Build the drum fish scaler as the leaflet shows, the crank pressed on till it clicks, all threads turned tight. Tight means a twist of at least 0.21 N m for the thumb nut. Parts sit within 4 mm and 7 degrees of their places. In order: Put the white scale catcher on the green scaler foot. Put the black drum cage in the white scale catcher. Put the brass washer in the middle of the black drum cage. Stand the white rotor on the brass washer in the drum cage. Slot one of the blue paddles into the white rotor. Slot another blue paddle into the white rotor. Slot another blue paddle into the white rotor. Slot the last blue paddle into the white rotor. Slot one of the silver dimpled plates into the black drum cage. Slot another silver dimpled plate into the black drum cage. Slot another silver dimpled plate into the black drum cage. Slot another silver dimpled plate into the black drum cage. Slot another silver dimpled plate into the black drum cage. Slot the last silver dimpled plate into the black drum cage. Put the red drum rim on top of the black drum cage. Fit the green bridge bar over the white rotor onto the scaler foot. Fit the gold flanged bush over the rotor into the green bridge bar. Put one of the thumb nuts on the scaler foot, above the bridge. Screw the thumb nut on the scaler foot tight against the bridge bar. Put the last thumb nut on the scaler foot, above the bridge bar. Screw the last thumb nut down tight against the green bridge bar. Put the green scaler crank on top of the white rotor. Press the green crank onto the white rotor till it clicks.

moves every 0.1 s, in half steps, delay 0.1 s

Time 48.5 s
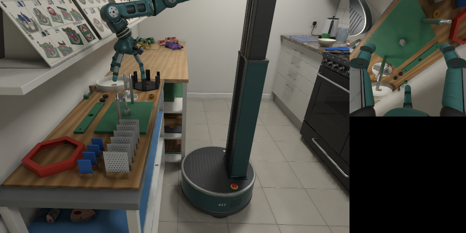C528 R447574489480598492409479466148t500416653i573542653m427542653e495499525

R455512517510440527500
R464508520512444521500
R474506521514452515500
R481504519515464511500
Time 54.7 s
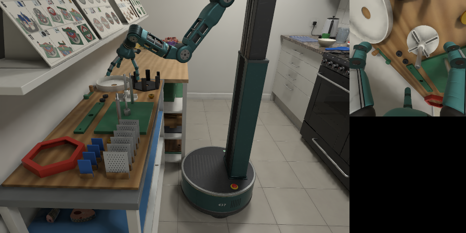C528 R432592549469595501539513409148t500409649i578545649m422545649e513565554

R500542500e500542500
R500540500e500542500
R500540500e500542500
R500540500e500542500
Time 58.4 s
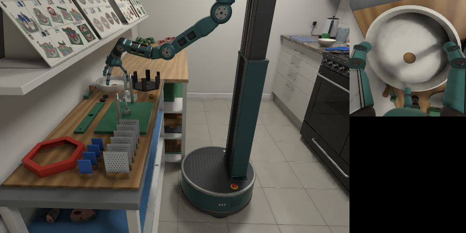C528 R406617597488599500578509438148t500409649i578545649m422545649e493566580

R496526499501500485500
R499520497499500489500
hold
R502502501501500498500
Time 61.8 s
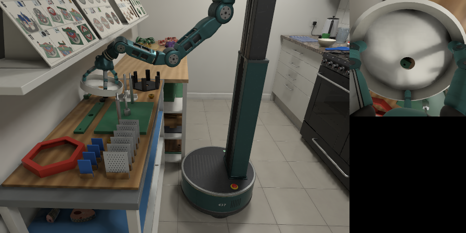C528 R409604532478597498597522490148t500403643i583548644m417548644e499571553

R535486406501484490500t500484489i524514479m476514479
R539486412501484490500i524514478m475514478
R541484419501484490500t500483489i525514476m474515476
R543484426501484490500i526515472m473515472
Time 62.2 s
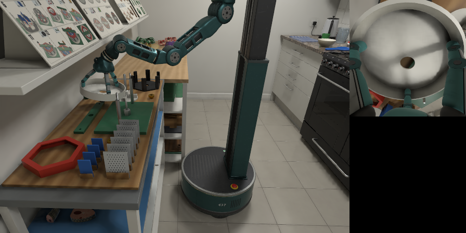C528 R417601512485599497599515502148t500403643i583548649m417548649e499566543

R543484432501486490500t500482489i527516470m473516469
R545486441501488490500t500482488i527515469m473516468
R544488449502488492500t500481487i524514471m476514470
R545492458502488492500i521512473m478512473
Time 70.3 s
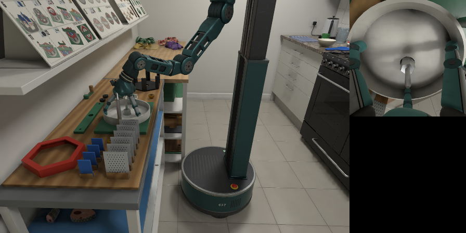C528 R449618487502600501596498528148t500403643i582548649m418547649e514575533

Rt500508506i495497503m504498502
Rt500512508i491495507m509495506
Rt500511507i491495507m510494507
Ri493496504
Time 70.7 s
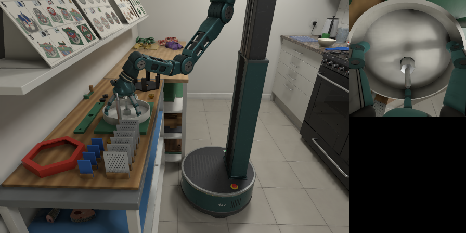C528 R448618488502600501596498528148t500409649i580546648m420546648e514575533

Rt500504502
hold
Rt500504501i499499500
R502488501t500508501i495497500m505497500
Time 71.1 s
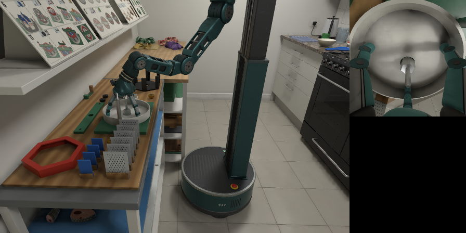C528 R448618487502600500596498528148t500414652i573542652m427542653e514575533

R502468501t500513501i490494500m510494500
R492450506501502498500t500511500i490494500
R477442512501506498500t500508500i490494500m509495500
R463446524501510498500t500505500i496498500m507496500
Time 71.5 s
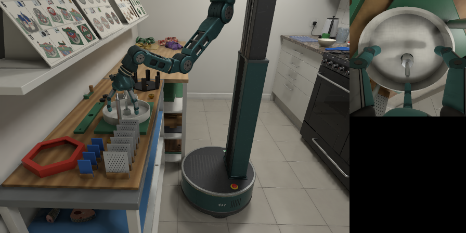C528 R447611488502600501596497527128t500428653i562536653m437536653e513573532

R453456535499512497500t500505500i496498500m503498500
R453466539499512497500t500504500m503498500
R462476540499512497500t500499500i493496500m505497500
R471480543498512499500t500510501i478488500m521488500
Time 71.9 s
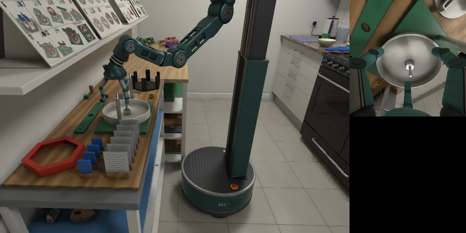C528 R437601496505600499598496518115t500433653i557533652m443533653e504565534

R477482551500514500500t500501499i499500500m500500499
R482484568500516500500t500510500i493496501m508495500
R486486588501520498500t500496499i511506499m490506499
R494490601501524498500
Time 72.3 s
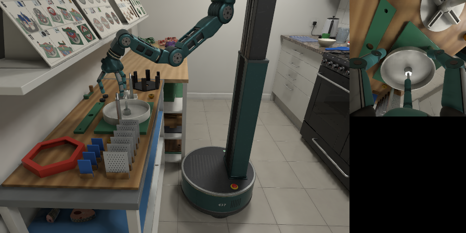C528 R434598508505600498600496508098t500440653i548528653m451528653e502566538

R503494606502526501500
R512498605502524501500i504502500
R518500600502524501500
R522502600503522499500
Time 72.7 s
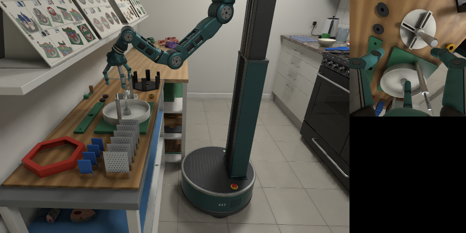C528 R435597531504600498599496489113t500435653i556532652m444532652e502572549

R528502602503520499500
R532504603502520501500
R536506602502522501500
R540506602502520501500
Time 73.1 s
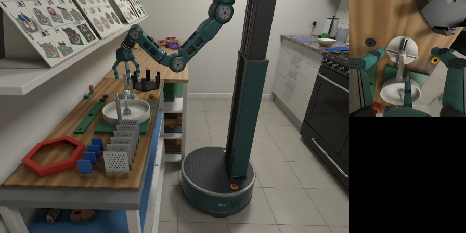C528 R442598555503600498596497471114t500435653i557533653m444532652e507581562

R542506602502520501500
R543508600502520501500
R544508598504518499500
R541508593504518499500
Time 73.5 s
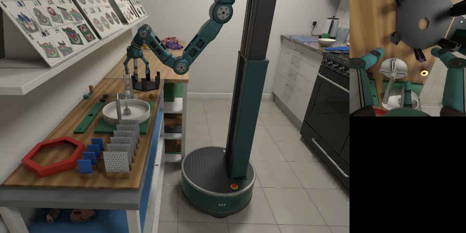C528 R450599575501600499591498459114t500435653i557533653m444532652e512586570

R539508586502518501500
R533508572502514501500
R526508555502510501500
R515504532
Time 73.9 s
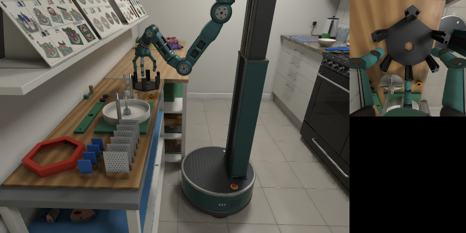C528 R458601592500600500586500449114t500435653i557533653m444532652e518590578

R506502513501502498500
hold
hold
R496514499501500503500
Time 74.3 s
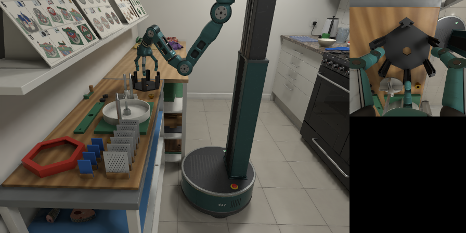C528 R459601595501600500585499448114t500435653i557533653m444532652e519591579

R497528497
R499534497
R498530499
R500518500
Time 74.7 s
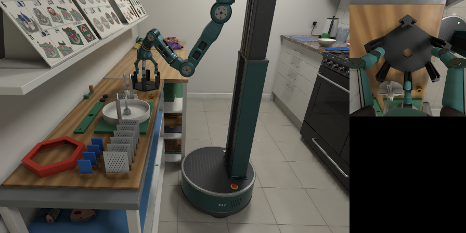C528 R459607595500600500585500448114t500435653i557533653m444532652e522593579

R500506500
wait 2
Rt500496500i504502500m496502500
Rt500490500i508505500m491505500
Rt500488500i512507500m487507500
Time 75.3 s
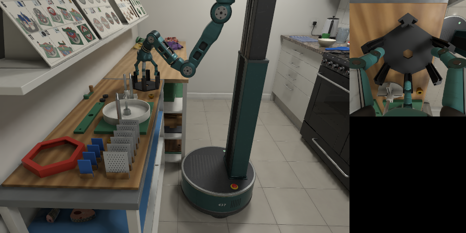C528 R459608595500600500585500448115t500434653i557533653m443533652e524593579

Rt500490500
Rt500492499i508505499m491505499
Rt500489498i509505498m490506498
Rt500488497i510506497m489506497
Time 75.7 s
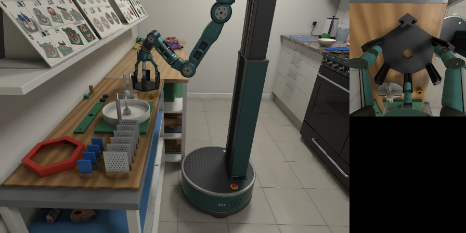C528 R459608595499600501585501448129t500427654i563536655m437536655e524593578

R498498499t500487497i512507496m488507496
R497484495500500500500t500485496i513507495m487508495
R494462487501498503500t500484495i514508494m485509494
R490438472502494507500t500483494i515509493m484509493
R486424458504492512500t500482494i517510493m483510493
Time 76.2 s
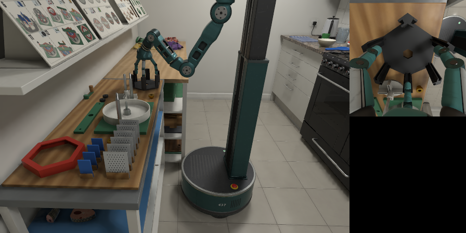C528 R458605593499600501585501448129t500427655i563536655m437536655e522592578

R484418446506492515500t500482494i518510493m482511492
R481416441506492515500t500481493i519511492m480511491
R481418435506490515500t500480493i520512491m479512490
R482422433504490514500i522512491m478513490
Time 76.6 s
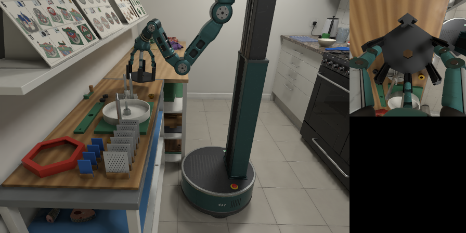C528 R454588583489599504588512454129t500427654i563536655m437536655e513587573

R484430432504490514500i523513490m477513489
R487440430504492514500t500479493i524514489m476514489
R489446423504492512500i525514488m474515488
R489448417505490510500i526515487m473515487
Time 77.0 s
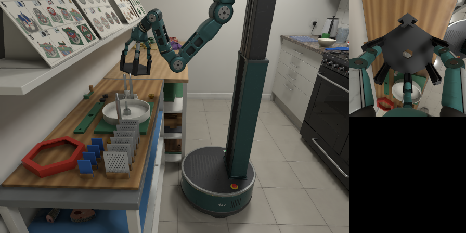C528 R450573568478597507589523460129t500427654i563536655m437536655e506580562

R491450413504488508500t500478492i527516486m472516486
R495456412503488505500i529516485m471517485
R498464422501490503500i530517484m470517484
R502474431502492501500i531518483m469518483
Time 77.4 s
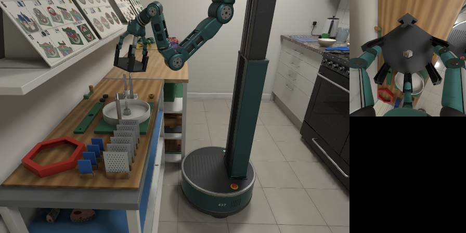C528 R448562549472596508590529468129t500427654i563536655m437536655e503574549

R502482435501492498500t500477492i532518482m468519482
R503486434501492496500i533519481m467519481
R503490427500492494500i534520481m466520480
R504494417501490492500i535520480m465520479
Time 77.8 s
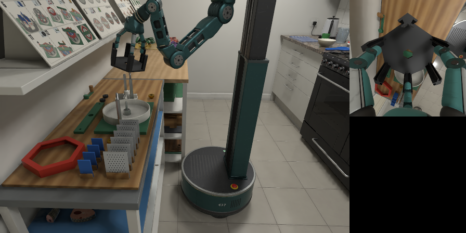C528 R449558533474596508593527475129t500427654i563536654m437536655e504567536

R504496411499490489500i536521479m464521478
R503494406499490489500i537521478m463522477
R504498404498490487500t500476491i538522476m461522476
R503504408498490487500i539523475m460523475
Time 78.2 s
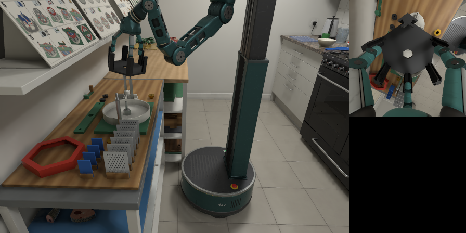C528 R449558515480598506596520481129t500427654i563536655m437536654e505561529

R501510420497490489500i540523474m460523474
R500514437498492493500i541524474m459524474
R498518453497494495500
R499520466497494495500
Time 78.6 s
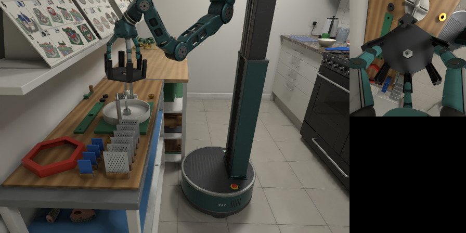C528 R450560498489599504599512487129t500427653i563536654m437536654e506555522

R499524472497494495500i541524473m459524473
R499530477497496495500
R497544478498496493500
R495558482498494493500t500477492
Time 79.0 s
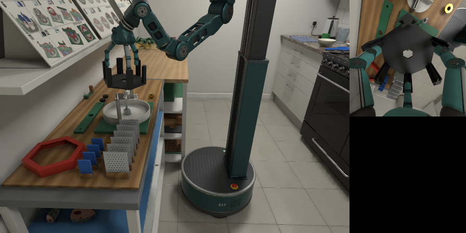C528 R449566491493600503599507491129t500427653i563536655m437536655e507555521

R494574485498492493500
R493584489496494492500
R495582496497496495500
R498570499
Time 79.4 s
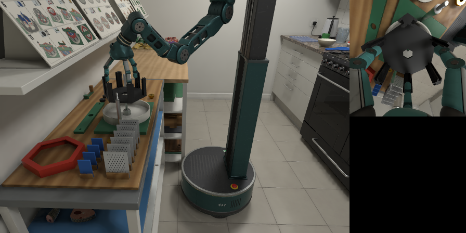C528 R448584487499600501600501496129t500427653i563536655m437536655e508562524

R500556500
R502542501
R502522501
hold
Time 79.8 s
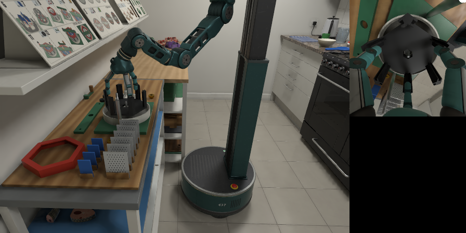C528 R448595487499600501600501497129t500427653i563536655m437536655e510566526

R500498500
hold
hold
Rt500478492
hold
hold
Rt500478493
hold
Rt500479493
hold
Rt500479494
Rt500480494
hold
Rt500480494
hold
hold
hold
hold
Rt500481494
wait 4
R501498503500498500500
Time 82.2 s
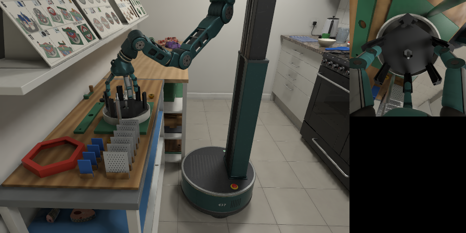C528 R448596487499600501600501496129t500427653i563536655m437536655e511566526

R503500505498498499500
hold
R501502503
R500504500
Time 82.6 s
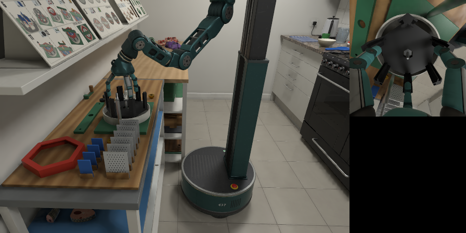C528 R448596488500600500600500497129t500427653i563536655m437536655e511567527

R500506500
R500508500
R502512501
R502516501
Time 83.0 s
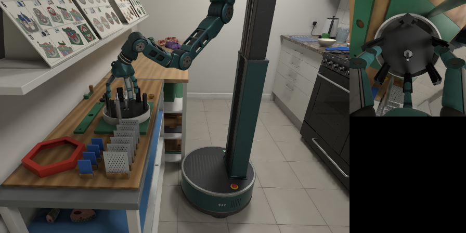C528 R448598487500600500600500497129t500427653i563536655m437536655e511567527

R500520500
R500516500
R500512500
hold
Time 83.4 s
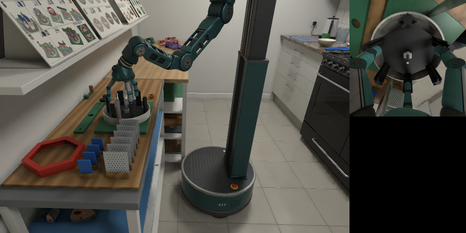C528 R448602487500600500600500497129t500427653i563536655m437536655e512569528

hold
hold
hold
hold
hold
hold
hold
hold
hold
hold
Rt500482494
Rt500482494
Rt500482495
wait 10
Rt500481494
hold
hold
hold
hold
Rt500499499i512507494m487507494
Rt500507499i499499497m501499497
Rt500510499i495497498m505497498
Rt500510500i492495499m507496499
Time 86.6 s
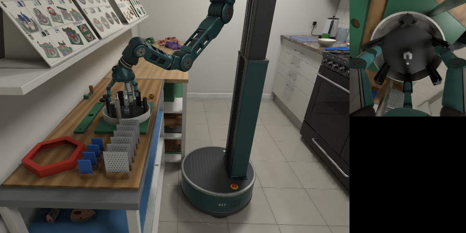C528 R448603487499600500600501497124t500431653i562536653m438536653e512569528

Rt500507500i489494500m510494500
Rt500505500i489494500m511494500
Rt500504500i489494500m510494500
R500498500t500505500i489494500m510494500
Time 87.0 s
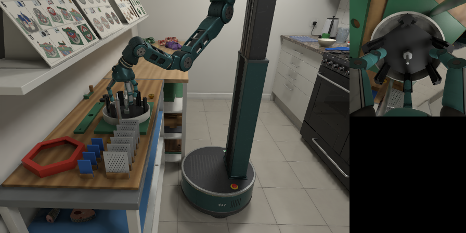C528 R448603487500600500600500497104t500439653i552530652m448530652e512569528

R500484500t500506500i489494500m511494500
R501470503t500507500i490494495m510494497
R504458506t500508500i490494490m510494492
R511452512500502500500t500509500i489494485m510494487
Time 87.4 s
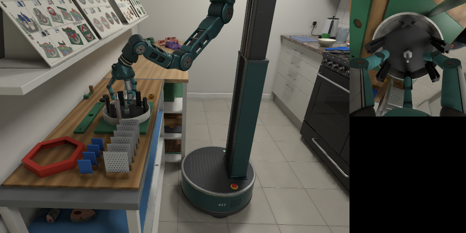C528 R448599488499600500600500497080t500446653i539522651m460523652e512568527

R522454524502506501500t500512494i490494489m510494487
R529462533502508501500t500512490i495497494m509495492
R528474530500508500500t500511486i497498498m503498496
R522482524500506500500t500511489i497498499m502499499
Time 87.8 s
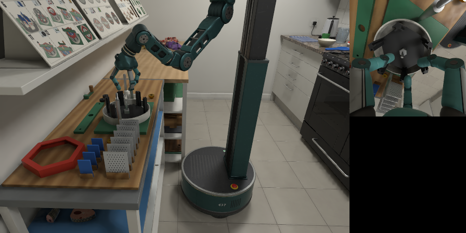C528 R453590492499600500600501494051t500460648i526515637m473516638e512569528

R512492514t500509494i499499499m501499499
Rt500507502i490494495m511494495
Rt500493505i499499500m502499500
Rt500497499
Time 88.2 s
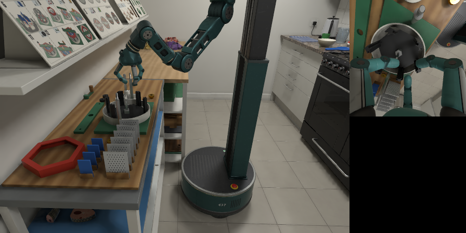C528 R456588495498600500600502491038t500472638i523513635m477513636e513571529

Rt500500496
Rt500504496
Rt500503498 B500500504
Rt500502499 B500500510
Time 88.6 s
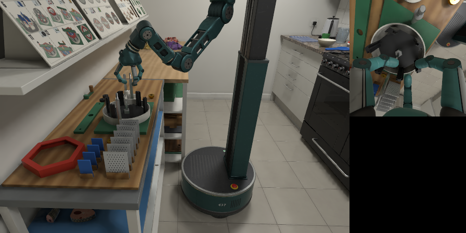C528 R455588495499600500600501491039t500470637i523513636m477513636e513570529

B500500518
Rt500501500 B500500525
R501500498 B500500533
B500500539
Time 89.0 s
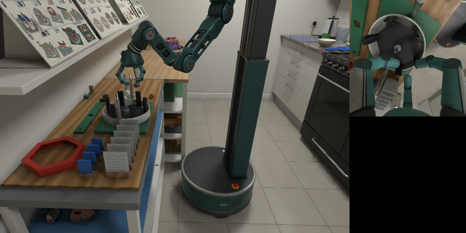C528 R459588489499600500600501496038t500472636i523513636m477513636e515570525

B500500546
R501500498 B500500551
B500500557
B500500562
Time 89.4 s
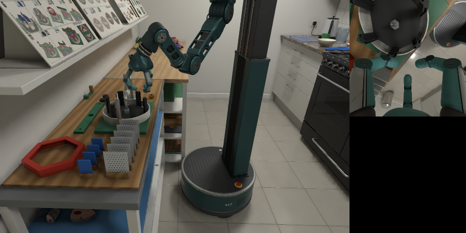C528 R471588473499600500600501509037t500472636i523513636m477513636e522570517

B500500568
R502498501 B500500572
B500500576
R501500498 B500500578
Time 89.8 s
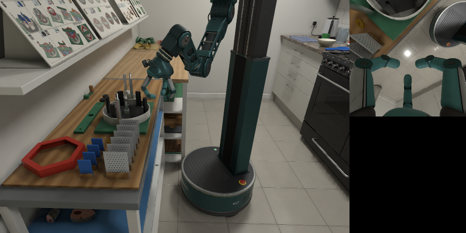C528 R497588451499600499595501532037t500472636i523513636m477513636e538570503

B500500581
B500500583
B500500584
B500500584
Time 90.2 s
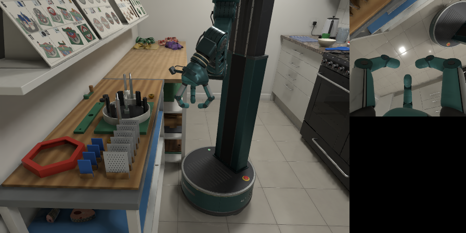C528 R525588435499600499586501551037t500472636i523513636m477513636e552570496

B500500585
B500500584
B500500583
B500500581
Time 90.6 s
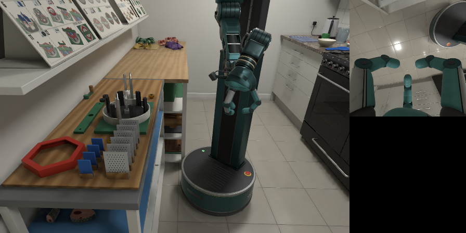C528 R566588424499600499568501573037t500472636i523513636m477513636e578570490

B500500578
B500500575
B500500571
B500500566
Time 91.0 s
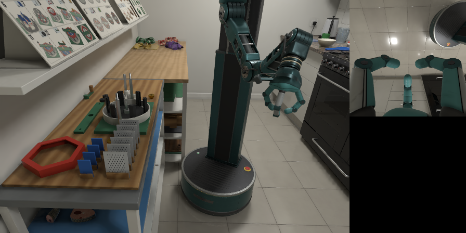C528 R597588424499600499552501586037t500473636i523513636m477513636e592570490

B500500561
R498500502 B500500556
B500500550
R498500500 B500500544
